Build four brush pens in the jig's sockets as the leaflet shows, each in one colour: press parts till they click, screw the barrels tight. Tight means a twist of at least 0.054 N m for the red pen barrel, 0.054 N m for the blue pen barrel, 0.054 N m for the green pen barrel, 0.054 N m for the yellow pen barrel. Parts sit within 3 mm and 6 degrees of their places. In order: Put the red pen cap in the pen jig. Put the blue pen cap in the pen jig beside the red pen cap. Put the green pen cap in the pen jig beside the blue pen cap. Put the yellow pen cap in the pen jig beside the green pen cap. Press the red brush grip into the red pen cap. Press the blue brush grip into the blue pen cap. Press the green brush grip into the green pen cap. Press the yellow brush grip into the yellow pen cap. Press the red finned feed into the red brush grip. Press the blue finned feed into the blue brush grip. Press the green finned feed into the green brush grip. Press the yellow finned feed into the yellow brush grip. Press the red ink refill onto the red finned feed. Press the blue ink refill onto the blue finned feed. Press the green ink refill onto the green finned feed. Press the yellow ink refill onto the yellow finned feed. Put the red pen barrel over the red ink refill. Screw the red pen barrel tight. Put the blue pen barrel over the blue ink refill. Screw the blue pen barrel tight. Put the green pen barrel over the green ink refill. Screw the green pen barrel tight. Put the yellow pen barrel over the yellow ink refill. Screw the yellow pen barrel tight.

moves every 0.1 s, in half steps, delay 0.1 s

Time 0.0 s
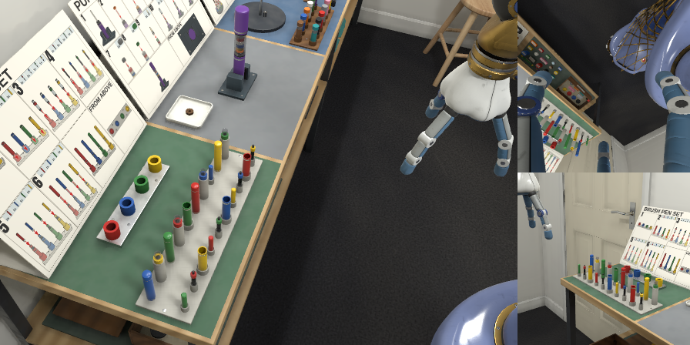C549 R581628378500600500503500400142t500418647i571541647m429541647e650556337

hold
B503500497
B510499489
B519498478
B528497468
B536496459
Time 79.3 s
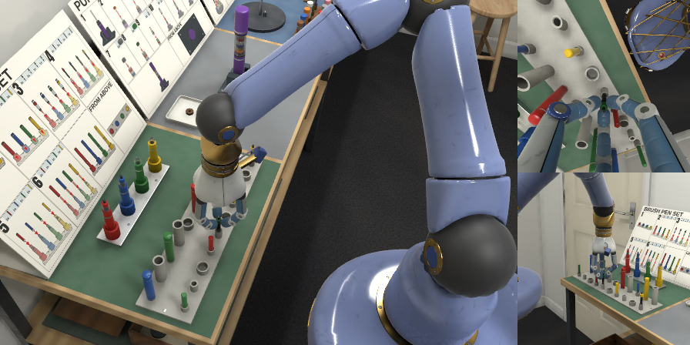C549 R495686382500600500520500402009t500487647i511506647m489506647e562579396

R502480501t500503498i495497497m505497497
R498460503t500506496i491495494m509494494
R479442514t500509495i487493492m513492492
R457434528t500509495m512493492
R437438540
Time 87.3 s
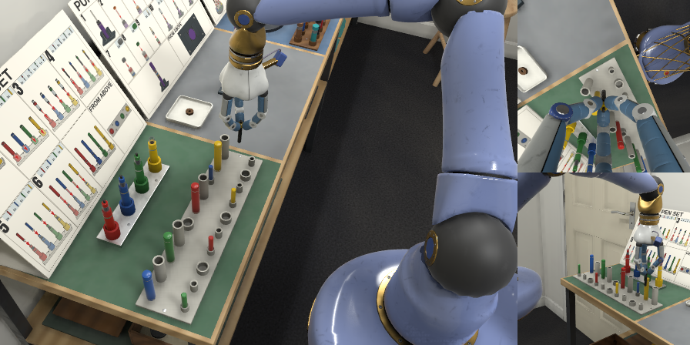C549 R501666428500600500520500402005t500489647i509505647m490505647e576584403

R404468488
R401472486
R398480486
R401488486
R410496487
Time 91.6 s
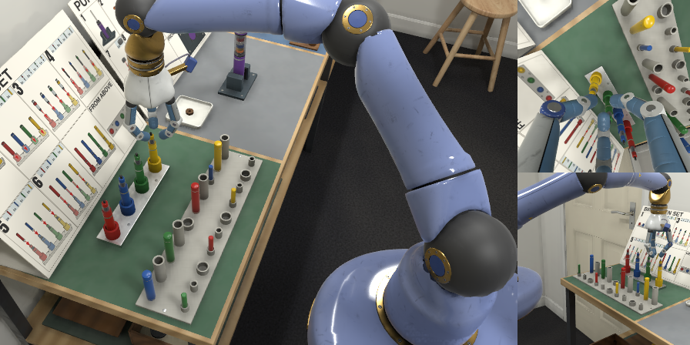C549 R463666416500600501520501402021t500482646i516509646m484509646e541595400

R557514410t500501500i500499500m501500500
R557520410e542456487
R559524412e538458483
R557526413
R556528412
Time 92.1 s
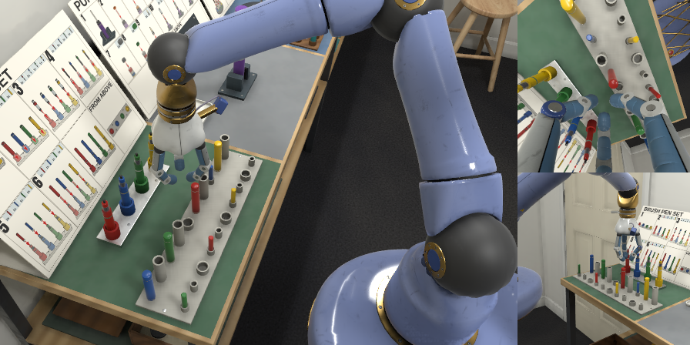C549 R477670395499600501520501402020t500483646i516509646m484510646e554583397

R555534414t500499500
R553538420
R542548437
R530554457
R514552478
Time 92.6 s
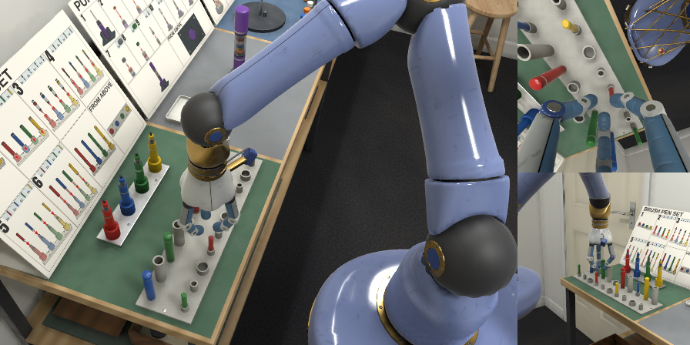C549 R490681374500600501520501402020t500482646i516509646m485510646e558577393

R504540491
R501522498
R500508500
hold
hold
R500502500t500505500i496498500m504497500
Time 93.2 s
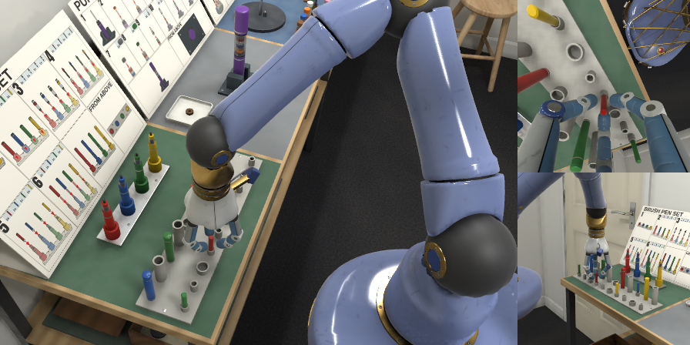C549 R492689372500600500520500402020t500482646i516509646m485510646e555580395

hold
R500502500t500505500i496498500m504497500
Rt500505500i496498500m504497500
Rt500505500i496498500m504497500
R500496500t500505500i495498500m505497500
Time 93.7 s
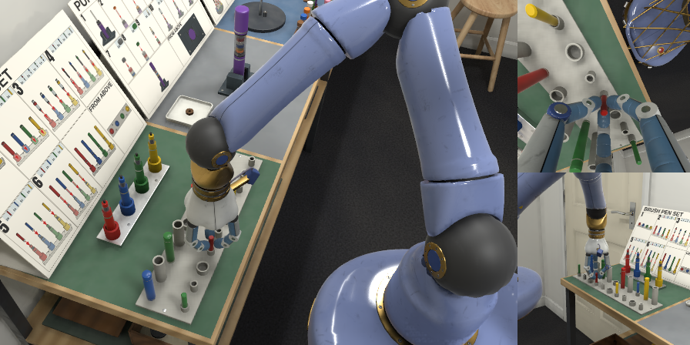C549 R492689372500600500520500402008t500489647i511506647m489506647e554580395

R500480500t500501499i498499499m502499499
R494460501t500504497i494497496m506497496e514480488
R474440505t500507495i490494493m510494493e506482485
R450430507t500509496i489494493m512494493
R427430511t500508496
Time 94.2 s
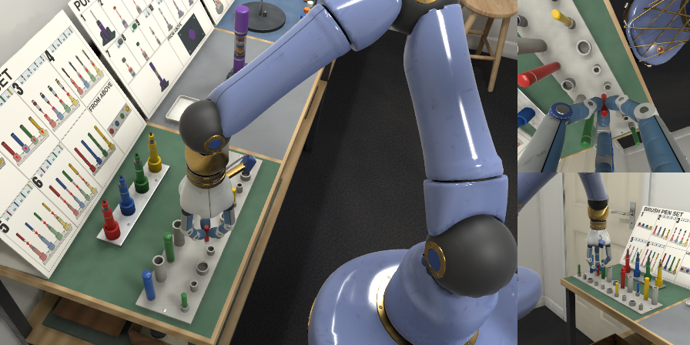C549 R488679373500600501520501402004t500490646i509505646m491505646e556577393

R415436514
R406442515
R404448515
R402454514
R402458514
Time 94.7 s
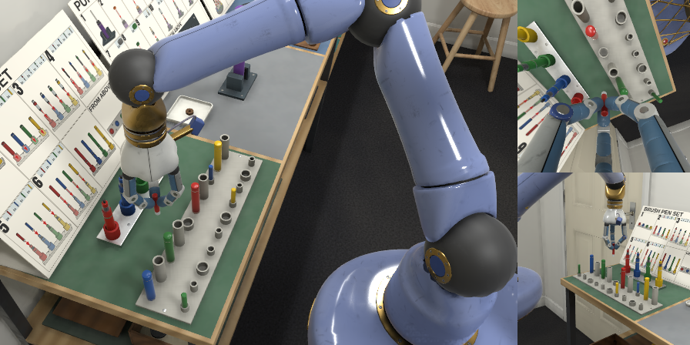C549 R466664376500600500520500402004t500491646i509505646m491505646e545581391

R409468515
R420480513
R443498510
R464512505
R483512502
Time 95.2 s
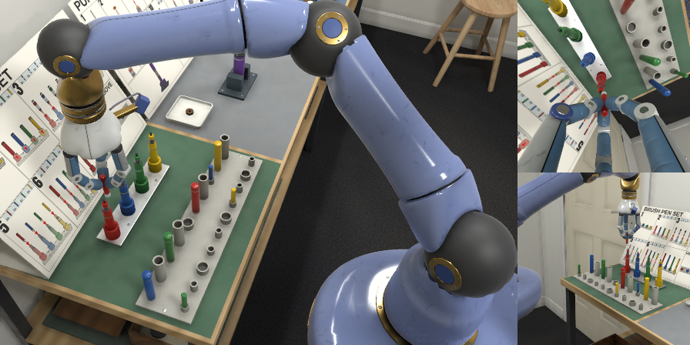C549 R446659379501600499520499402004t500491646i509505646m491505646e528590386

hold
hold
hold
R500502500
R500504500
R500508500
